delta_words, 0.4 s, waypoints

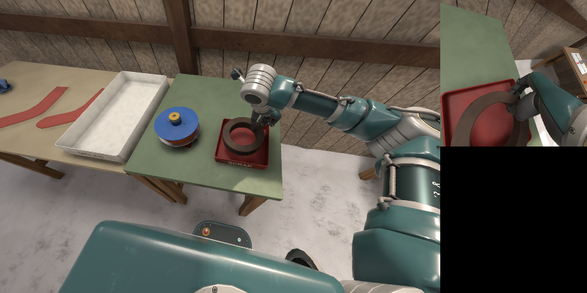R 138 432 357, -15 98 -9, 82 17 54, 18, tips 15 31 124, 23 64 125, 6 64 125, -10 43 56, -22 42 51. Base. Camera 1365, 0 85 52, 100 0 0

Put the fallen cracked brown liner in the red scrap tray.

R left 1 down 29 away 1 tipaway 0 close 15t504529488i498483494m500490496r500500500l500500500 B500500500
